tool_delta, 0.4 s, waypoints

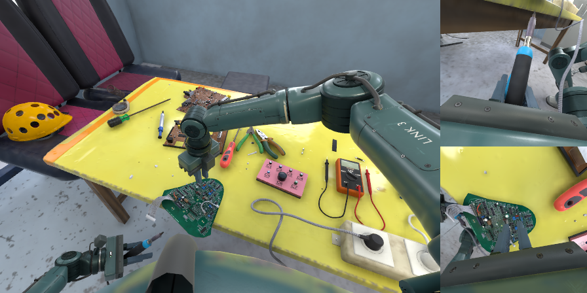R -56 494 363, 0 100 -1, 69 1 72, 16. L -236 697 219, 89 34 31, 33 1 -94, 27. Base. Head -10 45. Camera 1163, 0 71 71, 100 0 0

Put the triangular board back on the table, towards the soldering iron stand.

R514482502500501495500 L500500500500500500474 E500500
